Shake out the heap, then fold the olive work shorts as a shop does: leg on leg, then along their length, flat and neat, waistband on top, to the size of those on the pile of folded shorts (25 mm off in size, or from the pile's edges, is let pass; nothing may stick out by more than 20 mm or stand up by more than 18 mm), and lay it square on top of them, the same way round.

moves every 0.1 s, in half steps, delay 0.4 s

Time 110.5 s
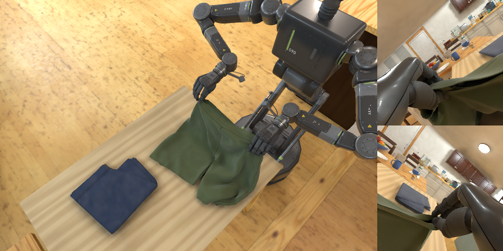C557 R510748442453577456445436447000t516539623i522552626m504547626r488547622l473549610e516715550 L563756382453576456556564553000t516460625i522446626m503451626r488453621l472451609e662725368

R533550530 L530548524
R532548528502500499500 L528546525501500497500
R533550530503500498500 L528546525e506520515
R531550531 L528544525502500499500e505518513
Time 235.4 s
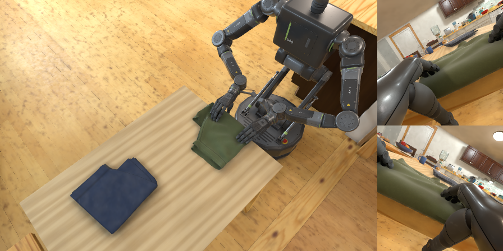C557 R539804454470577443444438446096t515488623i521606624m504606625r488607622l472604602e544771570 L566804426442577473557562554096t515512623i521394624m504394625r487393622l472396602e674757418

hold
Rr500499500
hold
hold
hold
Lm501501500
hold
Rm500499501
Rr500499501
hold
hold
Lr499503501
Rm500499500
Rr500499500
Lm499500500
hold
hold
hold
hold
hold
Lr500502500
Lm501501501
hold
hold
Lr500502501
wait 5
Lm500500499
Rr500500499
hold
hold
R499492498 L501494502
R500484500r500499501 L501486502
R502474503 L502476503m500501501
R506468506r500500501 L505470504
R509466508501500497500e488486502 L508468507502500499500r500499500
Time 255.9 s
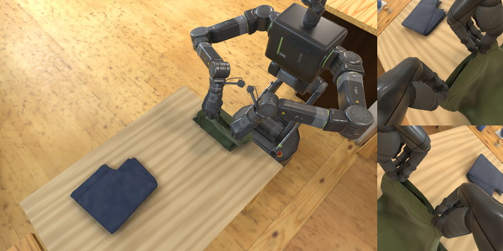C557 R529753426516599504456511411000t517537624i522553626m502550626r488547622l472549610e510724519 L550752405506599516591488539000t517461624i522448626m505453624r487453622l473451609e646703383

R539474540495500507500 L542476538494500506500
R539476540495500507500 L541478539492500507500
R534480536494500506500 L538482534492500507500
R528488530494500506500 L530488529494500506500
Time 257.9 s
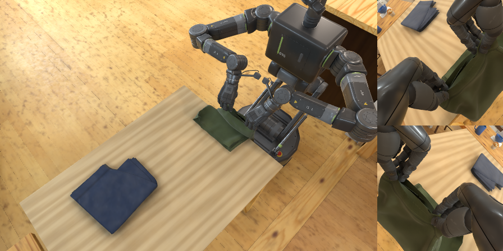C557 R545764441511599500456505411000t517538624i522554627m502551626r488547622l472549610e509730529 L566764420501599512591494540000t517461624i522448626m505453624r487453622l473451609e654707381

hold
R497498499502500499500 L498500497502500499500
R492502493503500498500 L493504492502500496500
R484508488506500494500 L488510486506500494500
R479514484507500492500 L482514480507500492500
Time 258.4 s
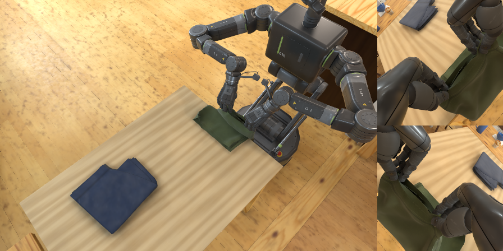C557 R545765441512599500456505411000t517538624i522554627m502551626r488547622l472549610e509731530 L566764420501599512591494540000t517461624i522448626m505453624r487453622l473451609e654707381

R477518481508500491500 L478518478508500491500
R476518479508500491500 L475518477508500491500
R476518479508500491500 L477520476508500491500
R476518479508500491500 L477520476508500491500
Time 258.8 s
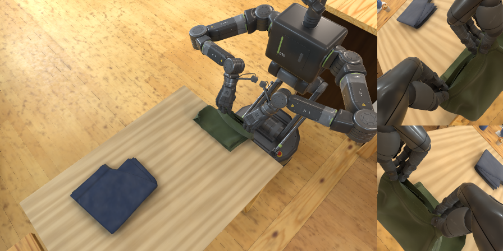C557 R542767439515599503456510411000t517538624i522554627m502551626r488547622l472549610e510731528 L563766418505599515591489540000t517461624i522448626m505453624r487453622l473451609e653708381

R475520480509500492500 L478522478510500490500
R475522480509500492500e504498479 L476522479510500490500e473508506
R475524480510500490500 L475524477510500490500e472510507
R475524480510500490500 L475526477508500491500e470514508
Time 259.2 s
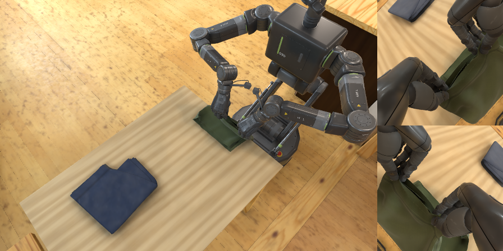C557 R538771434522597510457519412000t517538624i522553627m502551626r488547622l472549610e511733525 L559771413512597522590480539000t517461624i522448626m505453624r487453622l473451609e648711382

R476526482510500490500 L475526477508500491500e468518509
R476526482510500490500 L476528479510500490500e465520511
R475526480510500490500 L475528477510500490500e466520513
R475524480508500491500 L476526479508500491500
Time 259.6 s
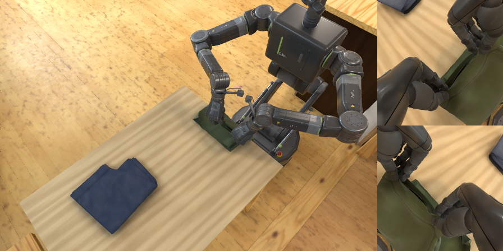C557 R533776430529594517459528413000t517538624i522553627m503550626r488547622l472549610e512733520 L554776409519594529588471537000t517461624i522448626m505453624r487453622l473451609e642713383

R476524482508500491500 L478524478508500491500
R476524482508500493500 L479524480508500493500
R476524482508500493500 L479524480508500493500
R478524482508500493500 L479526480507500492500
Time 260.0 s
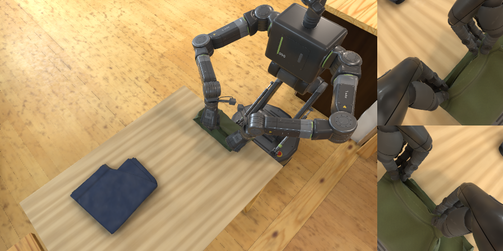C557 R529782426536590523461537416000t517538624i522553627m503550626r488547622l472549610e514735514 L549782405526590535586462534000t517461624i522448626m505453624r487453622l473451609e635717385

R478522482508500493500 L479524480507500492500
R477522483508500493500 L479524480505500493500
R479518484506502494500 L483520482506500494500
R483514487504502495500 L488516486504500495500
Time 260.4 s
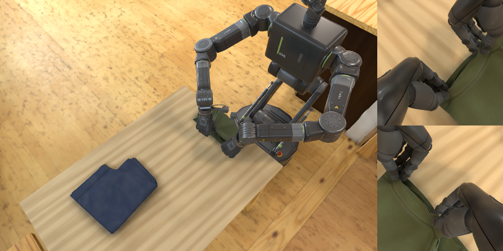C557 R524787422541587528464544418000t517538624i522553627m503550626r488547622l472549610e518736508 L545787401531586540583455532000t517461624i522448626m505453624r487453622l473451609e628721389

R489508493 L492510491
hold
L500498500500500500500
hold
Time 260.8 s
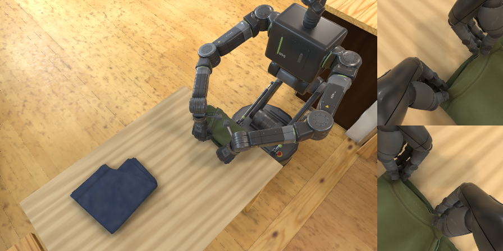C557 R521792419546583532465550420000t517538624i522553627m503550626r488547622l472549610e522736500 L541792397535583544581450530000t517461624i522448626m505453624r487453622l473451609e621725394

hold
R497498499 L499500498
R494498497 L497500495
R492496493498498501500 L494498494498500501500
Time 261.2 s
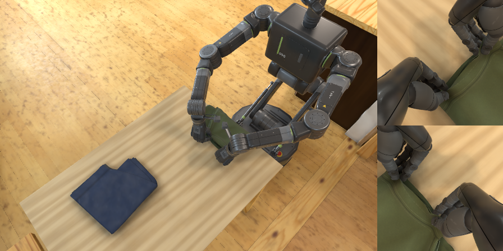C557 R520792418546583532465550421000t517538624i522553627m503550626r488547622l472549610e523736499 L540792397535583544581450530000t517461624i522448626m505453624r487453622l473451609e620726395

R489496493 L493498492
R488496491498500504500 L492498491
R488498491 L492500491498500501500
R489498493 L492498491498500504500
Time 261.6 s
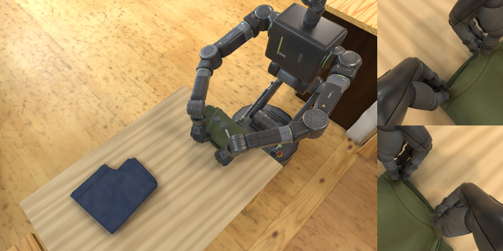C557 R519793417546583532466550420000t517538624i522553627m503550626r488547622l472549610e523736498 L539792396535583544581450530000t517461624i522448626m505453624r487453622l473451609e619726395

R489496493498500501500 L492498491
R490496494497500502500 L493498492
R493496495 L495498496498500501500
L499498498
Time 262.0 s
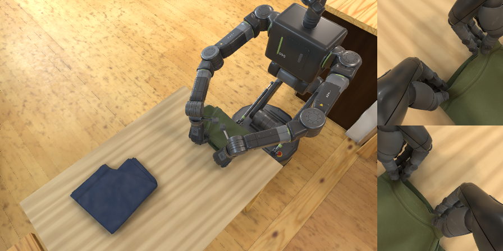C557 R517793415545584531465549420000t517538624i522553627m503550626r488547622l472549610e525735495 L537793394534584543582451530000t517461624i522448626m505453624r487453622l473451609e617726397

hold
hold
R499498503
hold
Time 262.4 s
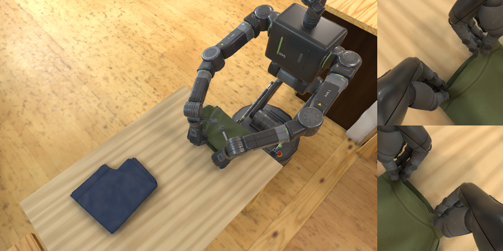C557 R515793414544584530465547419000t517538624i522553627m503550626r488547622l472549610e526735494 L536793393533584543582452531000t517461624i522448626m505453624r487453622l473451609e615726398

Rt504539478i496471486m503488493r500501500l500501500 Lt504460477i496526487m500508495r500499500l499499500
Rt501524489i498485493m502498497r499509501l498508501 Lt502476488i498512494m500497498r499491501l499494501
Rt498497499i499507499m502516502r499518502l498520501 Lt499503498i499491499m499484501r499479502l497480501
Rt498482500i499520499m502523500r500524500l500522500 Lt498520500i499481500m498474501r499478501l500474500
Rt497479500i499522498m502518499r501515499l502519499 Lt498524501i499479499m499477501r501486499
Rt498481500i499519497m501513498r501509498l503508499 L501496502t499520501i499483499m500486500r501491498
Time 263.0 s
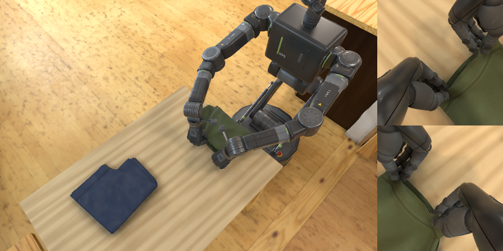C557 R515793414544585530465547419000t517538624i522553626m501550626r488548622l472550610e526735494 L536793392533584543582452531000t517461624i522448626m505453624r487452622l472451609e615726398

Rt499493500i500507499m500505499r500505499l501505499 Lt500507500i499494499m500495500r501494499
Rt500500501i500500501m500502500r500504500 Lt500501501
Lt500499500
hold
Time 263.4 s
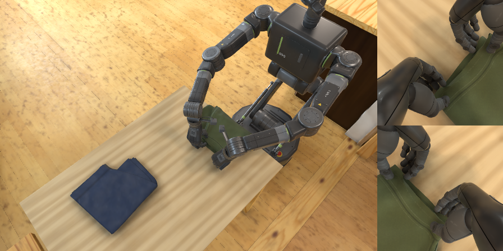C557 R515793414544585530465547419035t515522624i521572625m504571625r487570622l472574610e526734494 L536793392533584542582452531035t515478624i522428626m504428625r487430622l472425610e615726398

Rt500501500i500499500 Lt500499500
hold
L501498502
R496496498498500504500 L496498498497500502500
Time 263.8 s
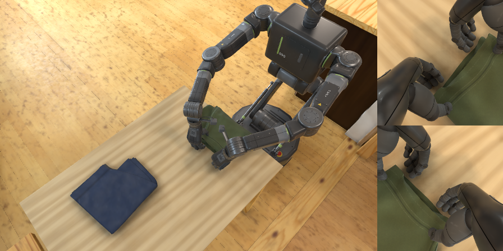C557 R515793414544585530465547419041t515519625i521575626m504574625r488575622l472577609e526734494 L536793392533584542582452531041t515481624i521425625m504425625r488425622l472424610e615726398

R491496492497500506500 L491496492496500505500
R488494486493500508500 L486494487492500507500
R488494486492500507500 L485494486492500509500
R487492489491500508500 L489492488492500509500
R491490492492500509500 L491490492492500509500
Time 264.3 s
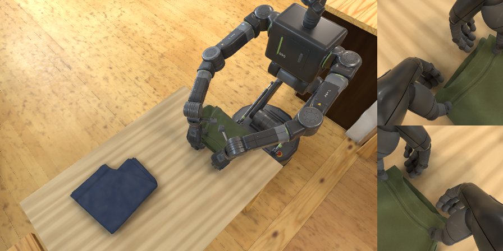C557 R514793413542586529464545419040t515519625i521574626m504574625r488575622l472577609e526734494 L535793391532585541583454532040t515481624i521425625m504425625r488425622l472424610e614726399

R493488495490500510500 L495488496490500510500
R497482499490500510500 L499482498490500510500e520484482
R501472502488500511500 L502472499490500510500
R503462501489500513500e478488526 L500460500488500511500
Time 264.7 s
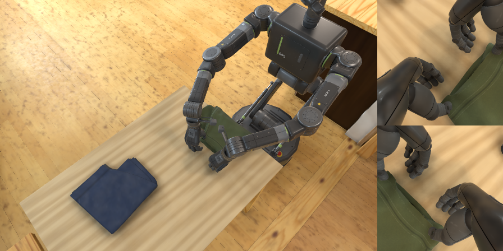C557 R511792410537590524461539416040t515519625i521574626m504574625r488575622l472577609e526734494 L531792388527589536585461534040t515481624i521425625m504425625r488425622l472424610e615726398

R501456502489500513500e478482526 L502456503489500513500
R502456503488502511500 L504456502487498514500
R502460508485506511500 L508460502488494516500
R502458512484510512500 L511458503489490518500
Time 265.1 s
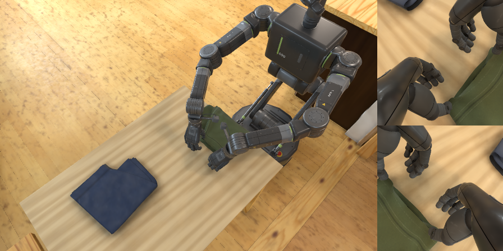C557 R510787409529594517459529414040t515519625i521574626m504574625r488575622l472577609e522733499 L531787387520594529588470537040t515481624i521425625m504425625r488425622l472424610e620722394

R504458523481512511500 L520460507490488519500
R506460531481514511500 L527460510489486520500
R507462540481514511500 L532462512489486520500e554472478
R509466543481514511500 L536466514490486519500
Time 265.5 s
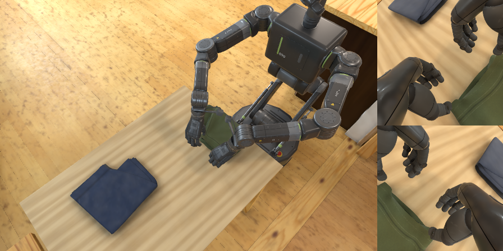C557 R510779410522597507453517413040t515519625i521574626m504574625r488575622l472577609e517731507 L531779387508597522589483542040t515481624i521425625m504425625r488425622l472424610e628716389

R508474546481514511500 L538472515491484521500
R510482545481514511500 L537482516490486519500
R511486544481514511500 L537486516490486519500
R515492542483512510500 L537490520489488518500
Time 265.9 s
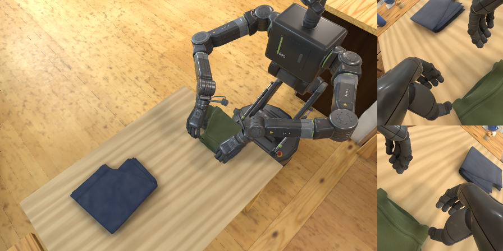C557 R511771416513599491444500417040t515519625i521574626m504574625r488575622l472577609e511731520 L537772389492599514586500551040t515481624i521425625m504425625r488425622l472424610e639711384

R516496544484512512500 L540494521489488518500
R518496547484512512500e499514551 L541496523489488518500
R520496551484512512500e500514553 L543498524489488518500
R521496548484510512500e503516546 L542498525489490518500
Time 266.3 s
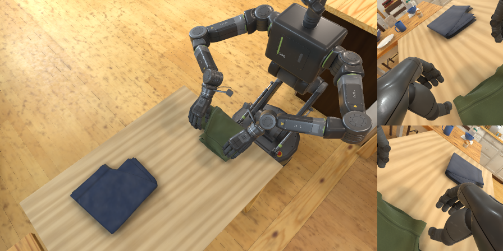C557 R512769425504597477437485424040t515519625i521574626m504574625r488575622l472577609e510734532 L544769392477597505579515559040t515481624i521425625m504425625r488425622l472424610e649712381

R518500540486508508500e505516536 L535500521492492514500
R513500527490506506500 L525498516494494510500
R508500514 L514498508
Le500494500
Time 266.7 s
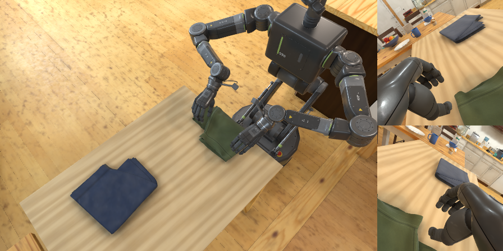C557 R516768434493594466433470432040t515519625i521574626m504574625r488575622l472577609e510737543 L551768396465594495572530563040t515481624i521425625m504425625r488425622l472424610e657717380

hold
hold
hold
B494498500
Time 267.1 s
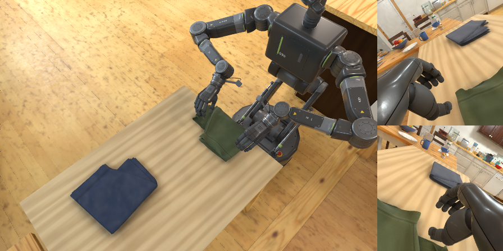C557 R517768437490592462432465435040t515519625i521574626m504574625r488575622l472577609e510739546 L555768398461592492568535564040t515481624i521425625m504425625r488425622l472424610e659719380

B482494501
B466488502
B455484502
B449482502
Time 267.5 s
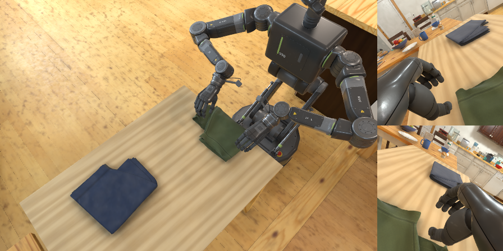C557 R517768437490592462432466435040t515519625i521574626m504574625r488575622l472577609e511739547 L555768398461592492568534564040t515481624i521425625m504425625r488425622l472424610e659718381

B451483502
B459486502
B475491501
hold
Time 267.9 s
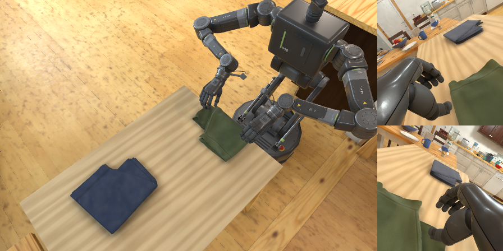C557 R527767454490592461432465435040t515519625i521574626m504574625r488575622l472577609e518739562 L564767415461592492568535565040t515481624i521425625m504425625r488425622l472424610e668718397

hold
hold
hold
hold
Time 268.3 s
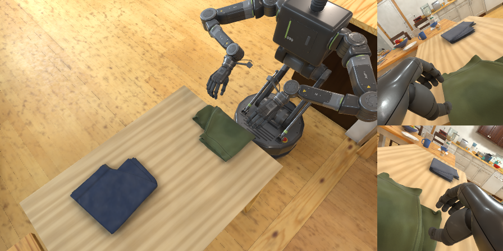C557 R533768465490592461433465435040t515519625i521574626m504574625r488575622l472577609e524739573 L570767426461592491568535565040t515481624i521425625m504425625r488425622l472424610e674719408

hold
hold
hold
hold
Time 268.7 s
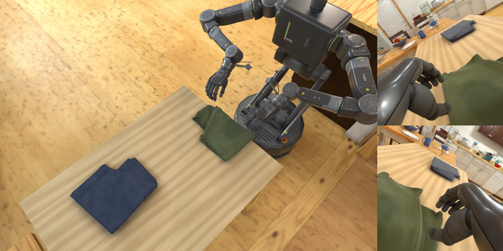C557 R532768463490592462433466435040t515519625i521574626m504574625r488575622l472577609e524739572 L569768424462592492568534565040t515481624i521425625m504425625r488425622l472424610e674718408

hold
R509502508498500504500t500499500i500501500m500501500r500501500l500501500 L508502509498500504500t500502500i500499500m500499500r500498500l500498499
R518508515494500506500t500494500i500506500m500506500r500507500l500506500 L514508517494500506500t500507500i500493500m500493500r500493500l500492500
R525514523492500509500t500488500i500512500m500512500r500512500l500512500 L523514524492500509500t500513500i500488500m500488500r500488500l500487500
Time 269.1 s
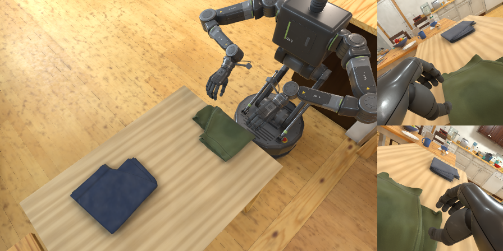C557 R532768464490592462433466435040t515519625i521574626m504574625r488575622l472577609e524739572 L569768425462592492568534565040t515481624i521425625m504425625r488425622l472424610e674718408

R528518525488500511500t500484500i500516500m500516500r500516500l501512500 L527518526488500511500t500516500i500484500m500484500r500484500l500485498
R530520524488500511500t500482500i500517500m500517500r500517500l501511498 L526522529488500511500t500518500i500483500m500483500r500484500l500486496
R529522523488500511500t500482499i500514500m500517500r500517500l500513495 L523522528488500511500t500518499i500482500m500482500r500483500l500487494
R526524522489502513500t500485498i500514498m500515500r500514500l500510496 L521522525489500513500t500514498i500487499m500486500r500486500l500489495
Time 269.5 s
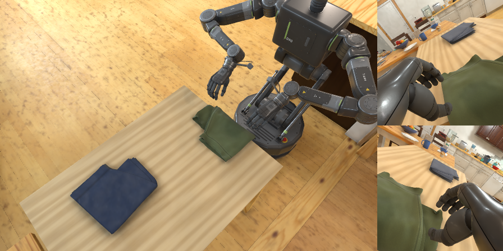C557 R535770467486590458434460436057t515511625i521583626m504583625r488583622l472586609e525741575 L572770428457589488566540563058t515490625i521416625m504416625r488416622l472413609e675721408

R524526521489502513500r500509500l500508496 L520526523489500513500i500492499m500491500e504532507
R522526518488500511500l499506497 L518526520489500513500
R520526514488500511500i500502500 L514526517486500512500
R515528510486500512500e514526513 L512528514486500512500r500499500
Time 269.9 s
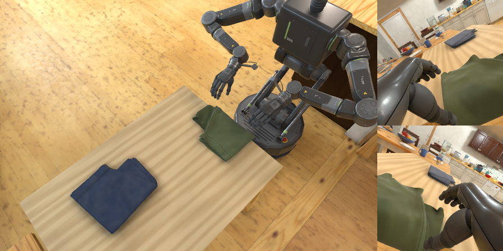C557 R540774470479585451438450440094t515492624i521600625m504602625r487602622l473599605e528748579 L576774432451585481563550560096t515509624i521397625m504397625r487397622l472399604e677729409

R512528509486500515500 L510530510487500514500
R509530508486500515500 L509530508487500517500
R508532507486500515500 L509532508484502516500
R508534507484500516500 L507534508484502516500e495536515
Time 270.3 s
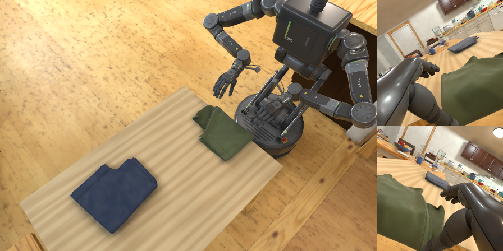C557 R543781473471577443443438446096t515488623i521606624m504606625r487607622l472604602e532753582 L579781436442577473557562554096t515512623i521395624m504394625r487393622l472396602e678736411

R508536507485500518500 L506536506484500516500e490534515
R507538505485500518500 L506536506485500518500e489538518
R507538505484500516500 L508538507485500518500e490540519
R507538505482500517500 L507540505484500516500
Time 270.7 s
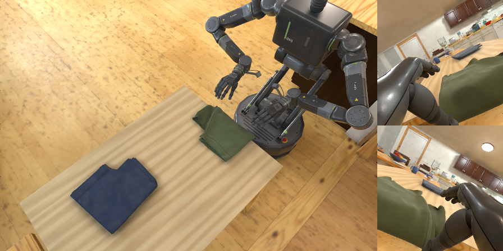C557 R544786474464568437449428452096t515488623i521606624m504606625r487607622l472604602e536759585 L580786436435568467551572548096t515512623i521395625m504393625r487393622l472396602e678744413

R506540503482500517500 L505542504484500516500
R505542501484500516500 L504542502484500516500
R504542502486500515500 L504542502484500516500
R501534502487500514500e515518482 L504534502487500514500
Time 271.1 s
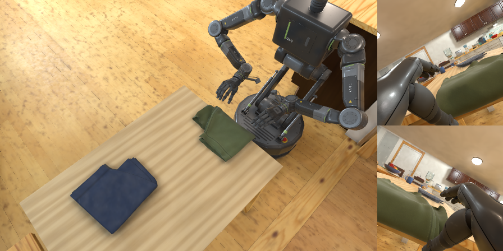C557 R545794475456556430459418461096t515488623i521606624m504606625r487607622l472604602e540765585 L581794437427556460541582539096t515512623i521395625m504393625r487393622l472396602e676752417

R501526502490500510500 L501524502490500510500
R500512500 L500512500
hold
hold
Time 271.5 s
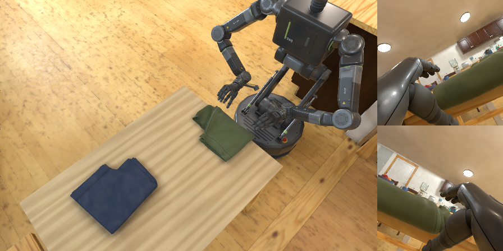C557 R546802475451543424468410470096t515488623i521606624m504606625r487607622l472604602e545771583 L582802438422542455532590530096t515512623i521395625m504393625r487393622l472396602e674759422

hold
hold
hold
hold
hold
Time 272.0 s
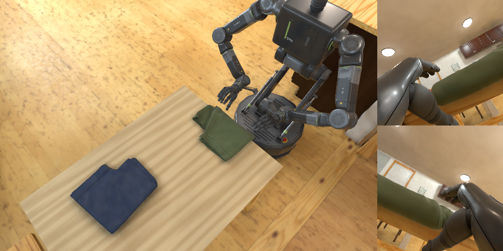C557 R546803475450540423470409472096t515488623i521606624m504606625r487607622l472604602e545772581 L581803438421540454530591528096t515512623i521395625m504393625r487393622l472396602e673761423

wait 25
R495500496496500505500 L497500495496500505500
R490502490493500508500 L491502489493500508500
R484502484488500511500 L486502483489500513500e479508507
R482502480487500514500 L483502478487500514500e474508508
R481502479486500515500 L480502477486500515500
R478502478486500515500 L480502477486500515500
